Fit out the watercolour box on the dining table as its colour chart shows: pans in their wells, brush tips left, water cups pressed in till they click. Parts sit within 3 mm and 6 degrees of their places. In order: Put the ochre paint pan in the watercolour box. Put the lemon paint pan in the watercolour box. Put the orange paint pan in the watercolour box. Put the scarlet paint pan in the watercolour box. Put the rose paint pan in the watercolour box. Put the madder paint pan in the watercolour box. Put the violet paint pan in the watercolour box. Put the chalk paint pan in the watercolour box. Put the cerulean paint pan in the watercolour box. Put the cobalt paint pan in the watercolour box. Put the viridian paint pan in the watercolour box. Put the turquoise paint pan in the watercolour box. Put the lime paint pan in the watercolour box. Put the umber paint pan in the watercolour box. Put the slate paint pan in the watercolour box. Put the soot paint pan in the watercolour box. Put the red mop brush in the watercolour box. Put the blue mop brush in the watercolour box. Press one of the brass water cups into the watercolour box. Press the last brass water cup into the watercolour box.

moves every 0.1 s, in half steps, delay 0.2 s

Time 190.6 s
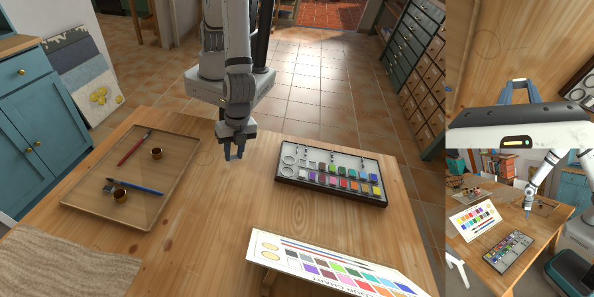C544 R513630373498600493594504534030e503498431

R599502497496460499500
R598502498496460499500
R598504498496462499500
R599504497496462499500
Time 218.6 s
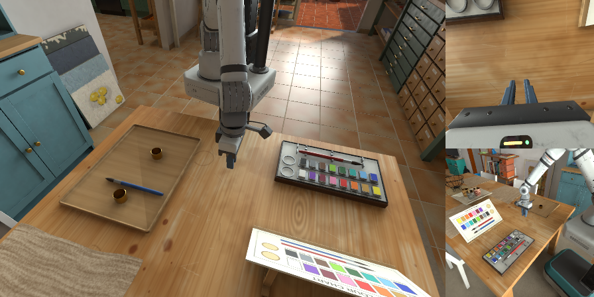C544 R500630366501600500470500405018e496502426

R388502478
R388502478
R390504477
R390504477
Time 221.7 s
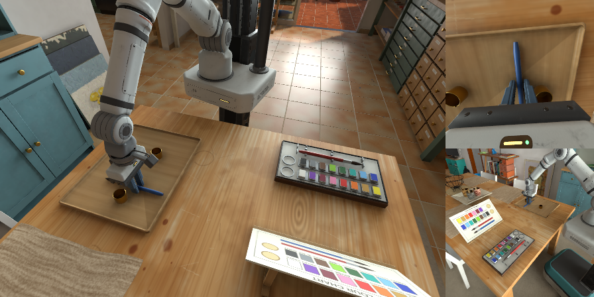C544 R436643353500600500470500405017e461520415

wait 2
R500498500
R500488500
R499472499
R500456497
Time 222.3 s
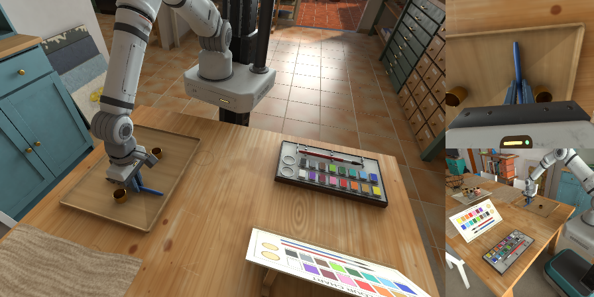C544 R436642354500600500470500405011e461519415

R506450500500492500500
R513456501500480500500
R526470504501472501500
R540488506501466501500
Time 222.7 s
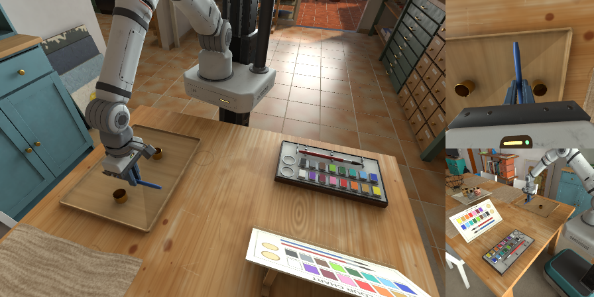C544 R436633354500600499474499403011e463513419

R556500509501462499500
R564504512501460499500
R567504514500462500500
R569504513500462500500
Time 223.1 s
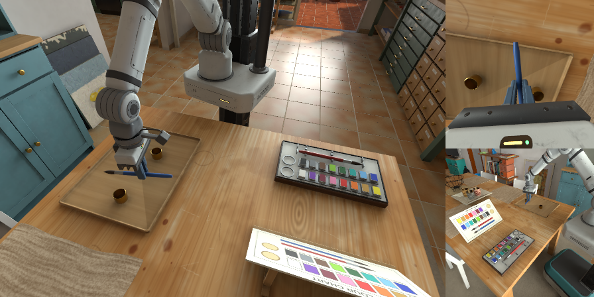C544 R446629356500600500500500400011e469509421

R570504514500462500500
R570504514500462500500
R570504514501462499500
R569504513501462499500
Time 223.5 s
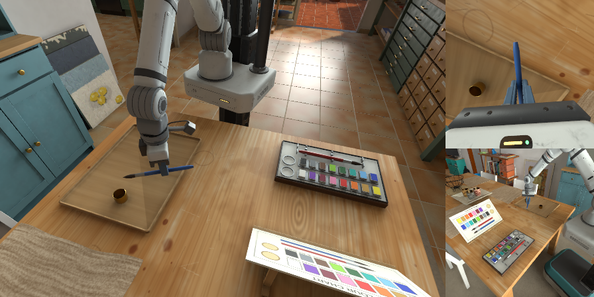C544 R461630359500600500529500404011e477505423

R569502513500462500500
R570502514500462500500
R570504514500462500500
R570504511500462500500
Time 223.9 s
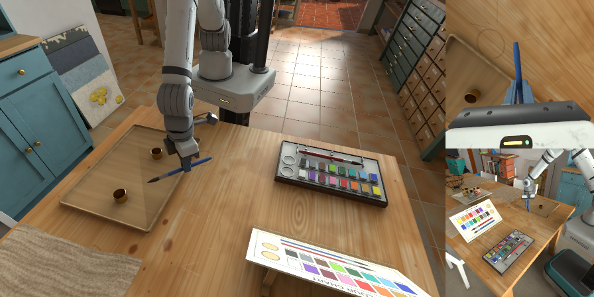C544 R476629363500600500555500417011e485503425

R569504513501462499500
R569502513501462499500
R570504514500462500500
R570504514500462500500
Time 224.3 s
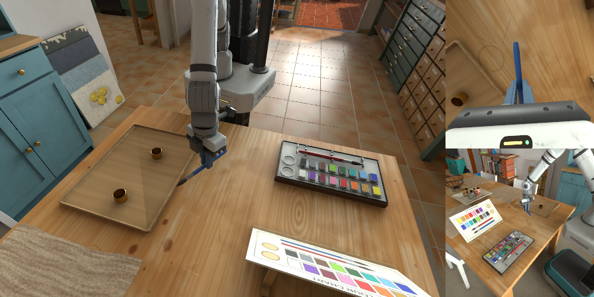C544 R491630366500600500577500436011e493501426

R570502514500462500500
R569502513501462499500
R569504513501462499500
R569504513500462500500
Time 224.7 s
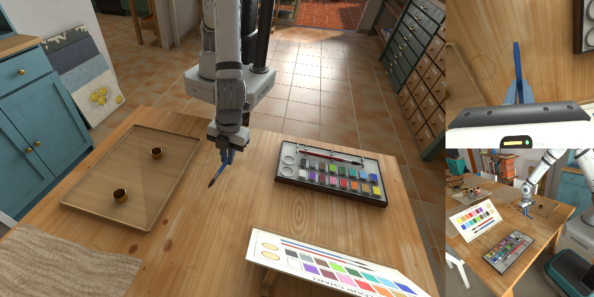C544 R506629370500600500592500460011e500500428

R570504514500462500500
R570504514501462499500
R569504513501462499500
R569502513500462500500
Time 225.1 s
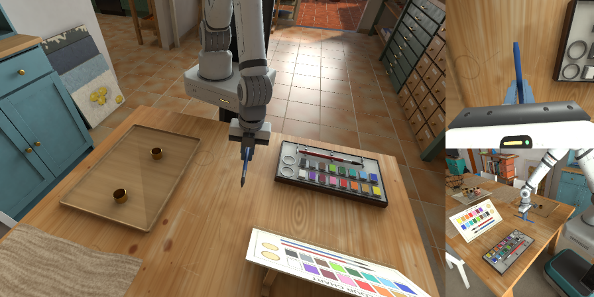C544 R522630373500600500599500488011e508500430

R570502514500462500500
R570504514500462500500
R569504513500462500500
R569502513501462499500
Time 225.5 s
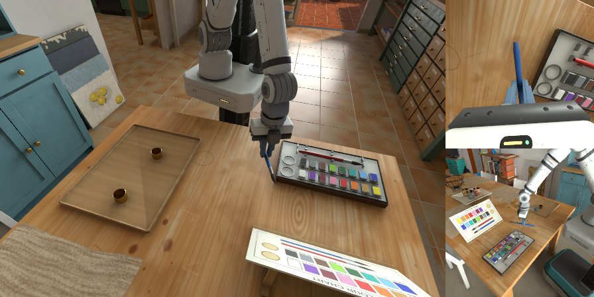C544 R537629377500600500598500517011e516501432

R569502513501462499500
R569504513500462500500
R570504514500462500500
R570502514500462500500
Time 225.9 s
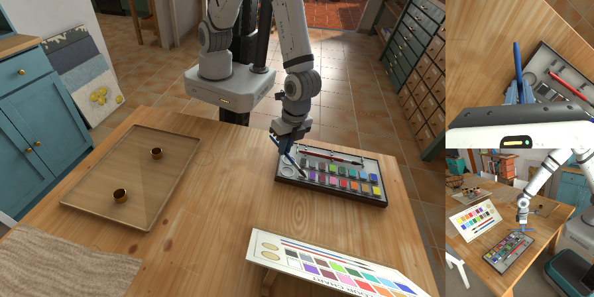C544 R552629380500600500589500545011e524502434

R569504513500462500500
R569504513501462499500
R570504514501462499500
R569502513500462500500
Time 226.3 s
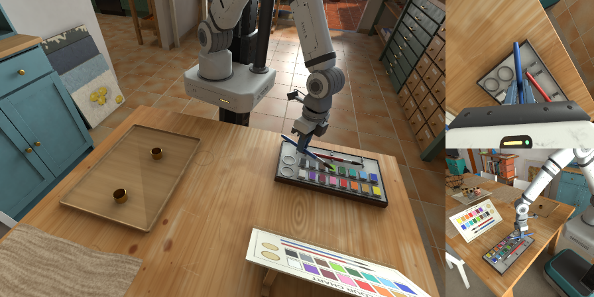C544 R567630383499600500573500568011e532505435

R564502512500462500500
R554506511501462499500
R540512506501464499500
R526520504499468499500
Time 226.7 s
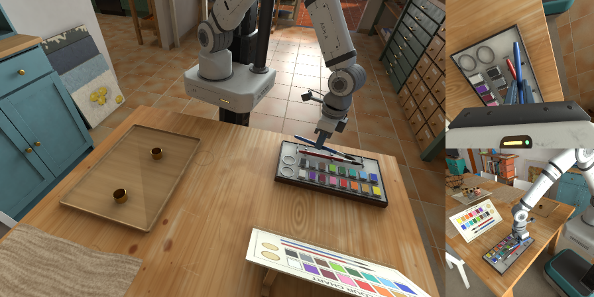C544 R581630387499600500550500586011e539508437

R511524502500476500500
R504518498500488500500
R501510496
hold
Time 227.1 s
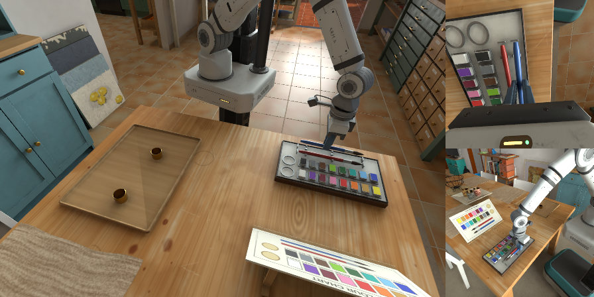C544 R586633388499600500531500595011e542510436

R500504500
hold
hold
R499510499500498500500
R499518499
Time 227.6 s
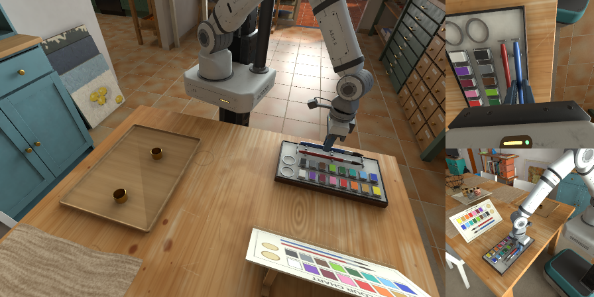C544 R586634388500600500531500595011e542510436

R499522499
R500520497
R500514497
R500510497
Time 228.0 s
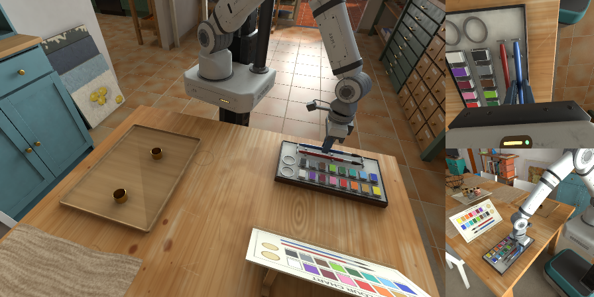C544 R586637388500600500530500595011e543512435

hold
hold
R500504500500500500506
hold
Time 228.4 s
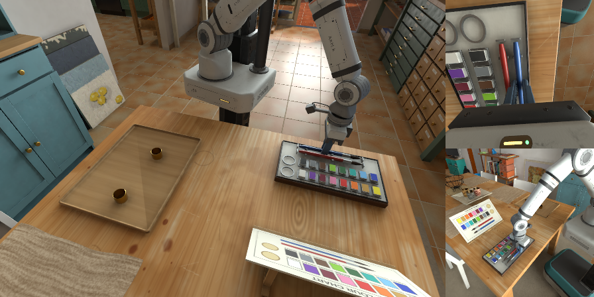C544 R586638388500600500530500595011e543513435

hold
R500504497
R500502497
R500490497
R500478497
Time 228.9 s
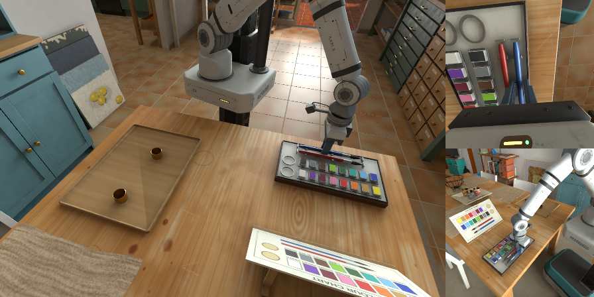C544 R586638388500600500530500595017e543512435

R500476497
R501482499
R501492499
hold
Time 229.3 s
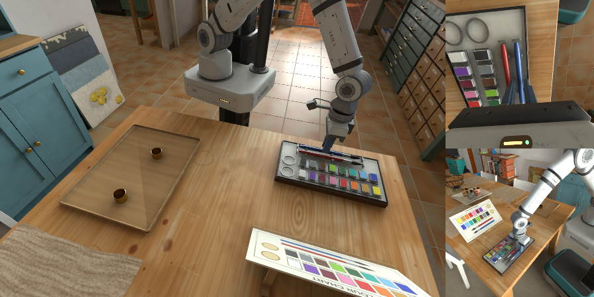C544 R586633388500600500530500595017e541510436

hold
hold
R491498498501504501529
R480494498501510501500
R456494498501516499500
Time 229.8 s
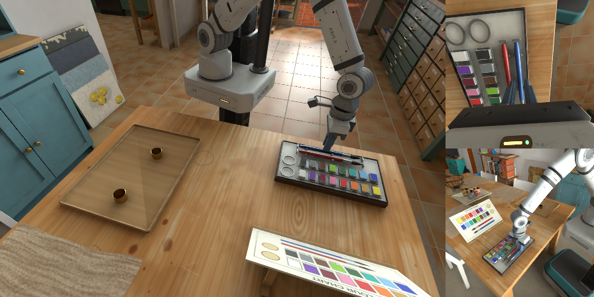C544 R586632388500600500530500595017e541509437

R429496499501520499500
R406498497500522500500
R395502498500524500500
R391504499500524500500
